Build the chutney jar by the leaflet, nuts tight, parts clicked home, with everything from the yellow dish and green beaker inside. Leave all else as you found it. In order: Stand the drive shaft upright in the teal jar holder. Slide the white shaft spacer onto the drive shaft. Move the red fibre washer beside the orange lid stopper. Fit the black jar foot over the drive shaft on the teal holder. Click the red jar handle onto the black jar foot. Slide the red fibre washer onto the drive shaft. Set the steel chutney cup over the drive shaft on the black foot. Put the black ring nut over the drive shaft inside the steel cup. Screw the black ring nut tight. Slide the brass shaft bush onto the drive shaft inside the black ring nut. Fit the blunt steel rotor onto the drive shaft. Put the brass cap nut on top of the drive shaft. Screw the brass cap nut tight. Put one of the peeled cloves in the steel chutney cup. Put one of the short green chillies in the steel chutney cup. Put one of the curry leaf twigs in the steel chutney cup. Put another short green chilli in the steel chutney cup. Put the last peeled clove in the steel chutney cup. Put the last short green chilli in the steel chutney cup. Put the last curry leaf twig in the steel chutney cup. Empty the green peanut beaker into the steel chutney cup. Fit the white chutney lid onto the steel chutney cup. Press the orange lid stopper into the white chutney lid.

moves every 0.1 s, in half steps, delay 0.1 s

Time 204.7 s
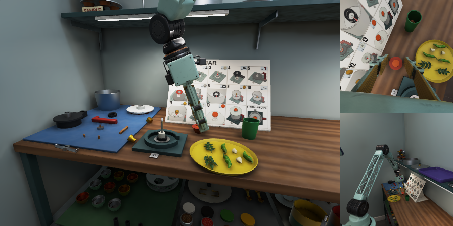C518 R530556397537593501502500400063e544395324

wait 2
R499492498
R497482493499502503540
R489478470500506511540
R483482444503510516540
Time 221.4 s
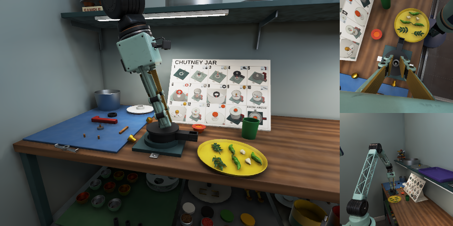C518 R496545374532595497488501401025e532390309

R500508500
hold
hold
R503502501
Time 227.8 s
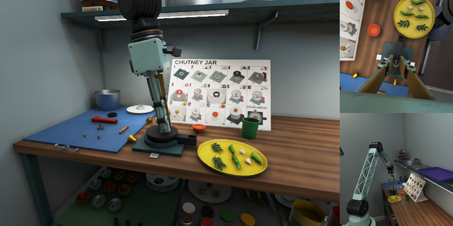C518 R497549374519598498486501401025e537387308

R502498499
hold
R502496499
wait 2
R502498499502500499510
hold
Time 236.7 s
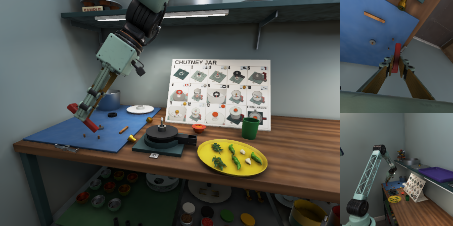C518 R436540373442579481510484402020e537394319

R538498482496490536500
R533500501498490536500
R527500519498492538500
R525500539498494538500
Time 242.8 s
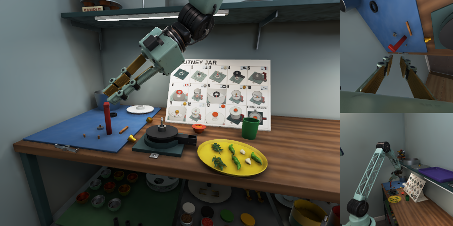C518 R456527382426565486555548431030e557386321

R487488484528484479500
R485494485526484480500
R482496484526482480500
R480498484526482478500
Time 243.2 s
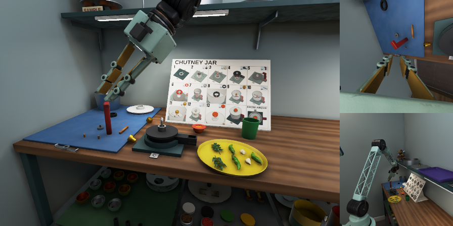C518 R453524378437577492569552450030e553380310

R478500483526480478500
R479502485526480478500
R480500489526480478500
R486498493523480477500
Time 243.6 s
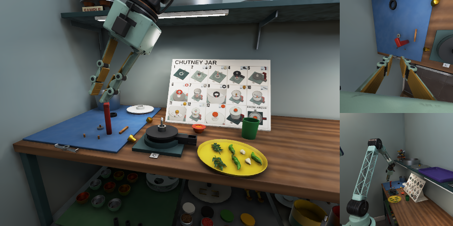C518 R448524374452588500584547474030e546378300

R489500500523480477500
R492502506521480478500
R495502509520480476500
R500502515520480474500
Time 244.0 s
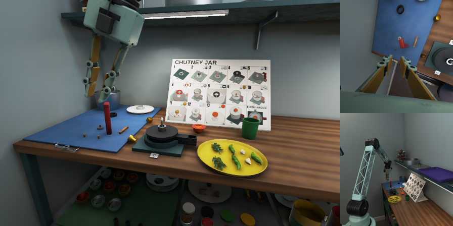C518 R446524375466594508594535495030e541378296

R501500519520478474500
R506500524518478475500
R506502526518478475500
R508502525516480476500
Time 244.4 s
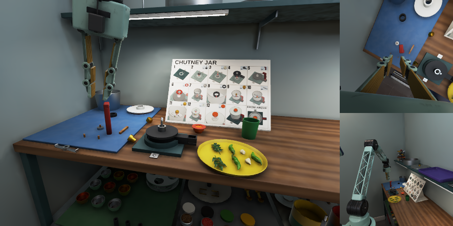C518 R446524379479597516597519512030e536380295

R506502524515482479500
R504510520511488485500
R502518514509492490500
R501520508
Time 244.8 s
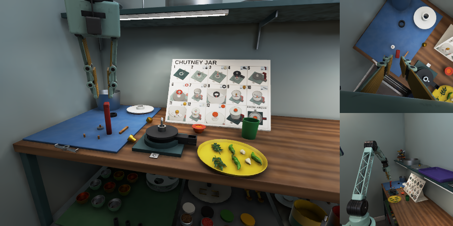C518 R447525384491597523596503526030e531383296

R499514503
hold
hold
R502500499
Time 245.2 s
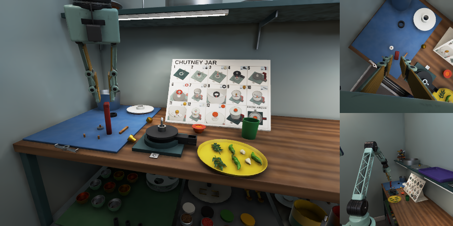C518 R447528385493597525596500528030e529385297

hold
hold
hold
R499508503
R500518504500502500500
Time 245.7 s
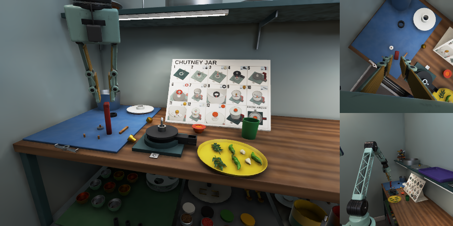C518 R448528385492597525596500528030e529384297

R499528507
R497534508
R497534508
R499528507
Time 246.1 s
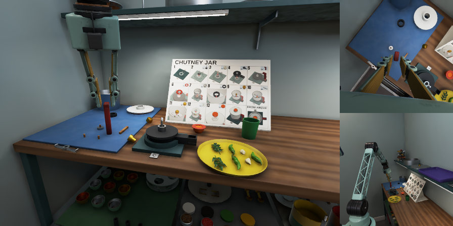C518 R447533386493597525596500527030e527387299

R500518504
R498514505
hold
hold
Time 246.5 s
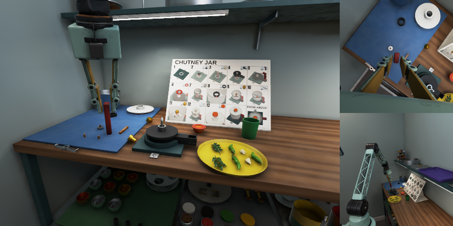C518 R447538388493597525596500527030e525389301

R502498499500500500479
hold
hold
hold
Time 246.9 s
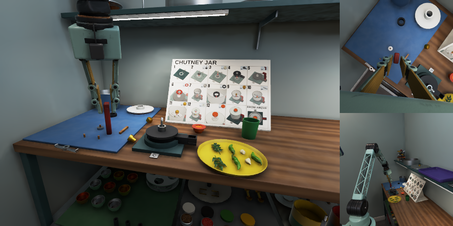C518 R447538388493597525596500527029e525389301

hold
hold
hold
hold
R500492500
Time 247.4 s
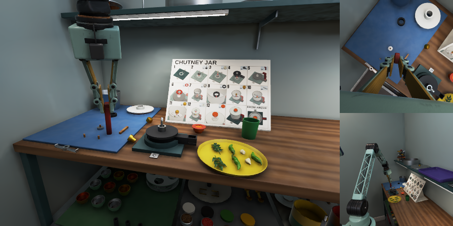C518 R447538388493597525596500527017e525389301

R503482497
R515470489500494500500
R529462481500486500500
R546458470497478499500
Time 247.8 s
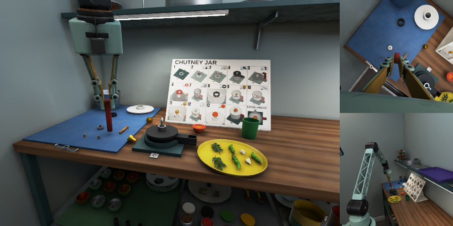C518 R449534386492596525595500530017e527387299

R561462459497470497500
R572466454497466497500
R576464453495466498500
R575468457494466496500
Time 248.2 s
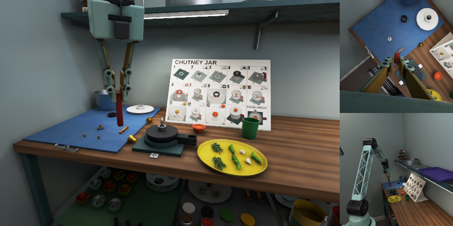C518 R462525377487596523586500551017e540376292

R576474459494466496500
R579482467496466495500
R582486474497464497500
R584496482497464497500
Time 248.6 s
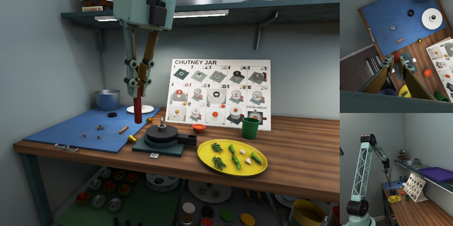C518 R479520369482597518570500572017e555367285

R586500488497466499500
R587508496497466499500
R591512501499464498500
R591518505499466498500
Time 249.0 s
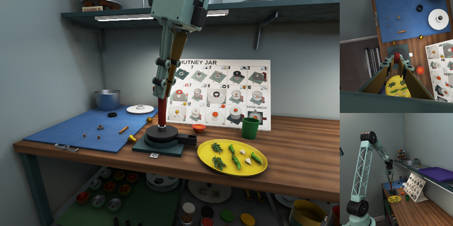C518 R498521367477597512548501588017e567363282

R589518506499468498500
R574522506499472498500
R555526503501478497500
R534528503501488497500
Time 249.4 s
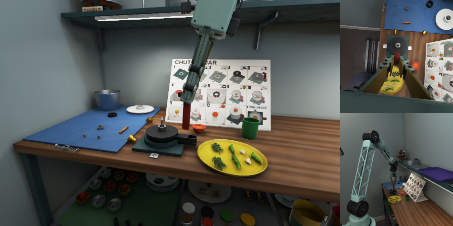C518 R515525368474596506527501596017e575362285

R516526502501494497500
R506520500
R502512499
R500504500
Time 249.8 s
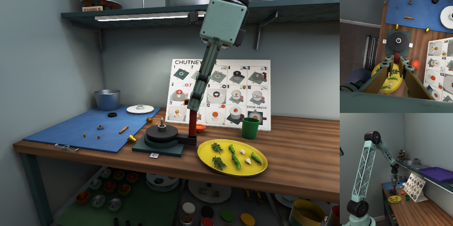C518 R519530368474597506523500597017e576363289

hold
hold
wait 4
R500502500500498500500
R499504503
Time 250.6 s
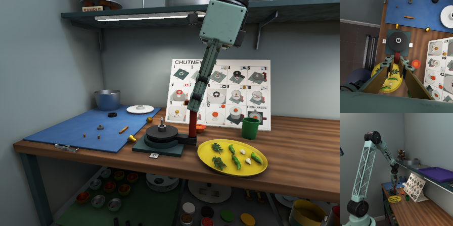C518 R519530368475597506523500597017e576363289

R499508503500498500500
R499510503500498500500
R500510500
R500506500
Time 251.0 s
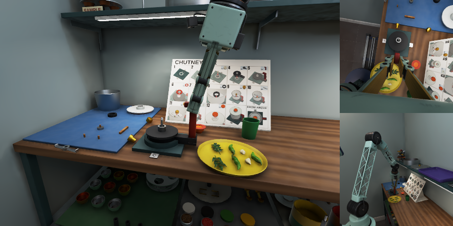C518 R519532369475597505521500598017e575364291

hold
R500500500
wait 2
R500506500
R500514500
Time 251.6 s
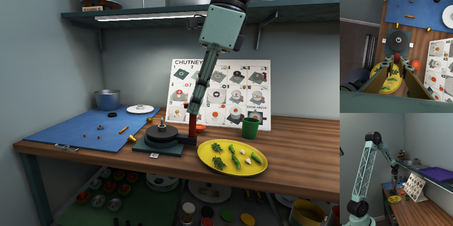C518 R519532369475597505521500598017e575364291

R500520500
R500520500
R500524500
R499530503
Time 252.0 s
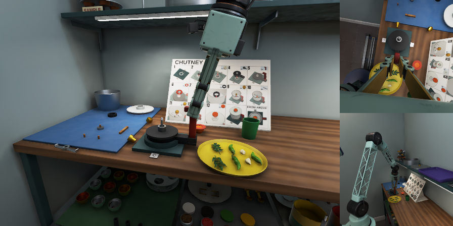C518 R519535368474596506521500598017e574365293

R499534503
R498538501
hold
hold
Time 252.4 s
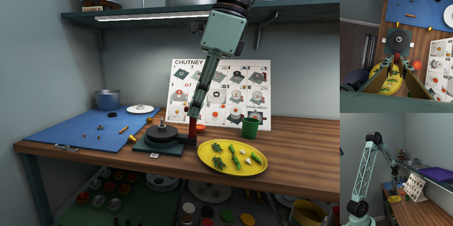C518 R519535368473596506521500598017e574365293

hold
R498534501
R498528501
R498518501
R499508503
R499502503
R499498503
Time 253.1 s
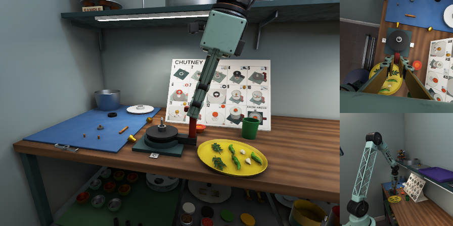C518 R519535368474596506521500598017e574365293

hold
hold
R499498503499500498510
hold
hold
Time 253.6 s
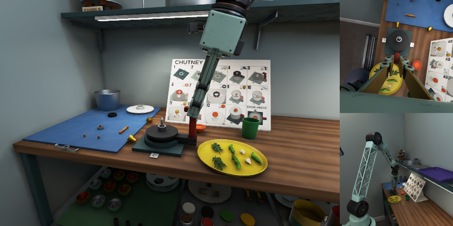C518 R519535368474596505521500598017e574365293

hold
hold
hold
hold
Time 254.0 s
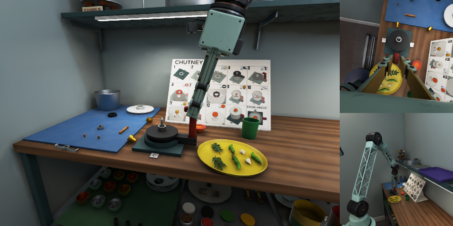C518 R519535369475597505521500598027e574365293

hold
R500488500
R500474500500500500537
R502448499501496497500
R503428503501494493500
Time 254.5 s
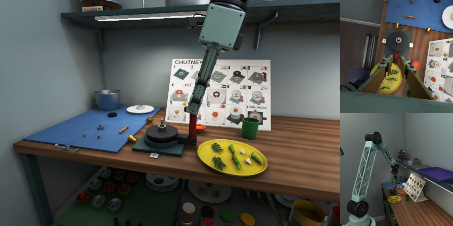C518 R519531369475597505521500598027e575364291

R506418508502488484500
R508428518503480477500
R512470534502476473500
R515518546501476471500
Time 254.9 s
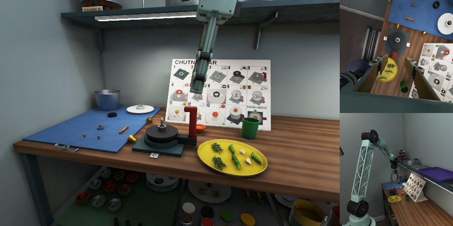C518 R521514372488599505507495600064e575361284

R516560558501476471500
R515578561501476471500
R516586565501476471500
R516586563501476471500
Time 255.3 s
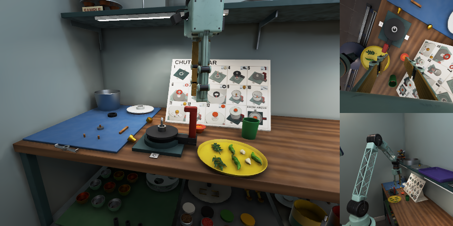C518 R524527384505600504490497599064e567369296

R518578558503478475500
R515570550504480479500
R513558536504486483500
R509546522504492490500
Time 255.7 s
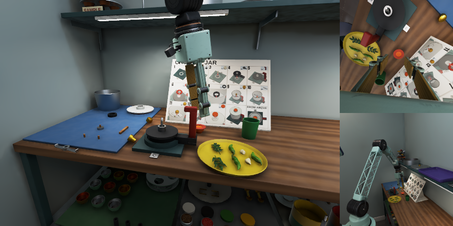C518 R527544396522597505474501597064e554383315

R508532510504494494500
R503520503
hold
R500504500
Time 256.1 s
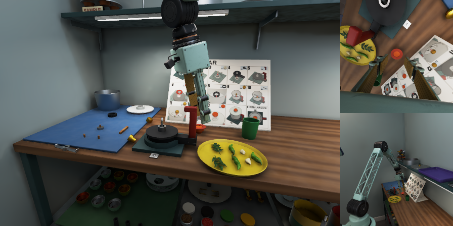C518 R528548397525597507472501596064e552386318

hold
hold
hold
R502508499
R504518500
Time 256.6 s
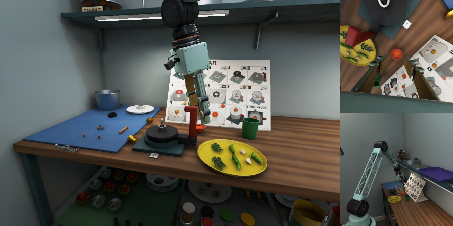C518 R528549397525597507472500596064e552386317

R507528501
R507528501
R505522502
R503514501
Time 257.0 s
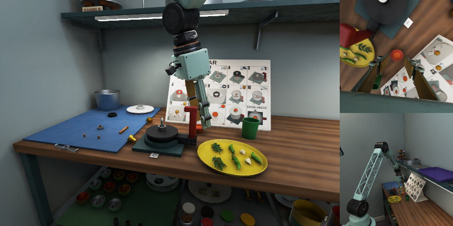C518 R530554397525597507472500596064e551388320

hold
hold
R500500500500500500481
hold
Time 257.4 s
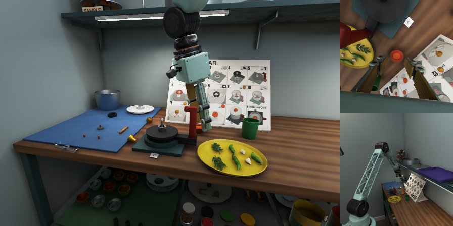C518 R530555398525597507472500596064e551389321

hold
hold
hold
hold
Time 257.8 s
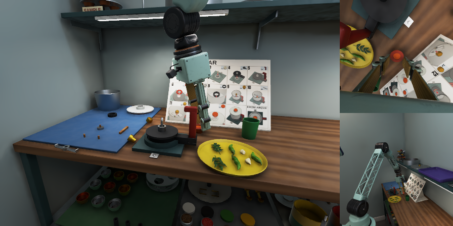C518 R530555398525597507472500596050e551389321

R500500500500500500493
R500500500500500500504
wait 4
R499492498
R498478496
R490458491
R479440485
R464424476
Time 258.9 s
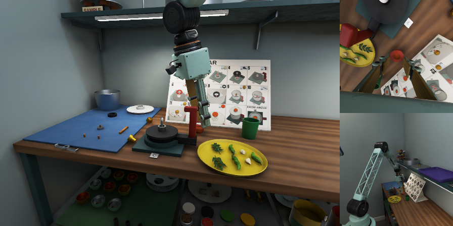C518 R529551397525597507472500596050e551386318

R454418469
R448418465
R445424462
R439444458
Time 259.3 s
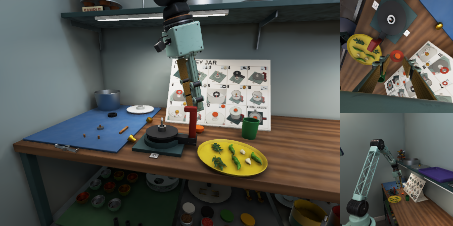C518 R520534391525597508471499596050e551379307

R433470454
R425502451
R423524450
R437542459
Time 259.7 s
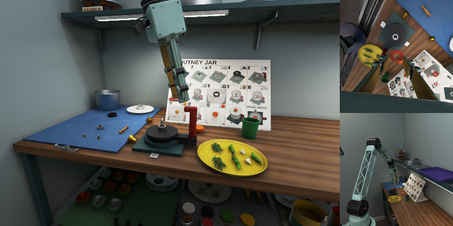C518 R506526381525596508472500596050e546377300

R461548473
R482552488
R494550496
R502544499
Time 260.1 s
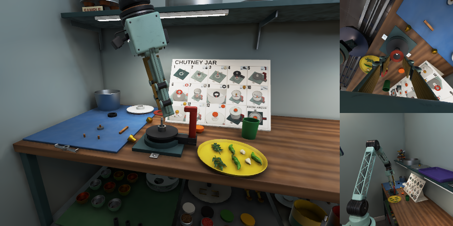C518 R496536375526596507472500596050e538382300

R503534501
R500522500
R500512500
R500506500
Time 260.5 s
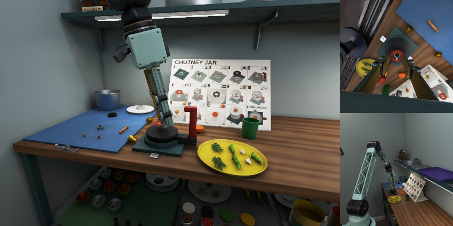C518 R496543374525597507472500596050e536384303

hold
hold
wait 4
R500504500
R503508501
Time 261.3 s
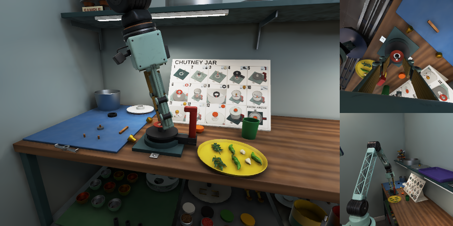C518 R496544374525597507472500596050e535385303

R503510501
R500508500
hold
R500502500
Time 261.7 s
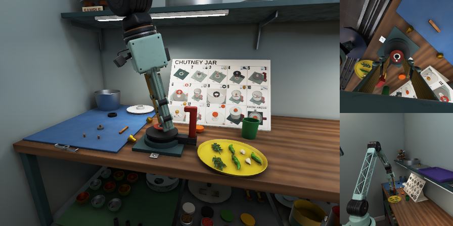C518 R496546375525597507472500596050e535385304

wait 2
R500506500
R500512500
R500512500
R500506500
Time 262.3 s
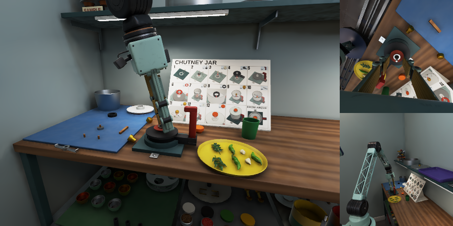C518 R496548375525597507472500596050e534386305

R500502500
hold
R500502500
hold
R500502500500500500510
